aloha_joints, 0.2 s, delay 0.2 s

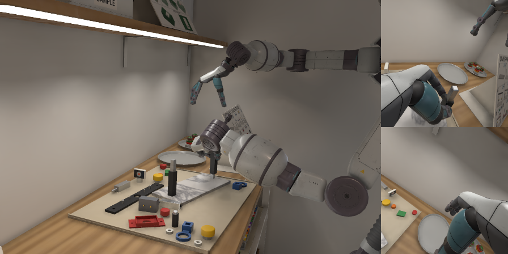R joints 99 41 -86 102 55 -75 65, 772 -106 1129, 0 0 -100, 100 0 0, 119, tips 21 -14 152, 30 130 154, 6 130 155. L joints 34 19 -10 93 66 -73 14, 693 85 935, -25 -71 -66, -95 29 4, 7, tips 23 -38 153, 26 -75 155, 9 -56 78. Torso joints 544. Base. Camera 376 1467 1327, 28 -94 -19, -95 -30 5
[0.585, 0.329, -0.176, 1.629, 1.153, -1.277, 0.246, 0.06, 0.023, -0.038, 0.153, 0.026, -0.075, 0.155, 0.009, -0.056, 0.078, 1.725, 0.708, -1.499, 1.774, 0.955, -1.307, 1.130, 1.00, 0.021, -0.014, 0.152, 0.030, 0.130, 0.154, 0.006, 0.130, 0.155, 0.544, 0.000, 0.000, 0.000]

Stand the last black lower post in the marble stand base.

[0.581, 0.328, -0.177, 1.620, 1.153, -1.270, 0.237, 0.00, 0.027, -0.059, 0.147, 0.028, -0.055, 0.148, 0.009, -0.056, 0.078, 1.724, 0.708, -1.499, 1.774, 0.955, -1.308, 1.130, 1.00, 0.021, -0.014, 0.152, 0.030, 0.130, 0.154, 0.006, 0.130, 0.155, 0.544, 0.000, 0.000, 0.000]
